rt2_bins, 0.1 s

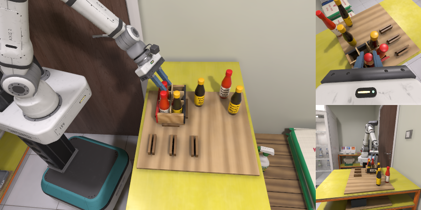R 557 187 999, 64 -12 -76, -19 -98 0, 25. Base. Camera 780 -364 1600, -28 58 -77, 93 35 -7

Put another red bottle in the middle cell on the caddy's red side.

0 128 128 128 128 128 128 164 128 128 128
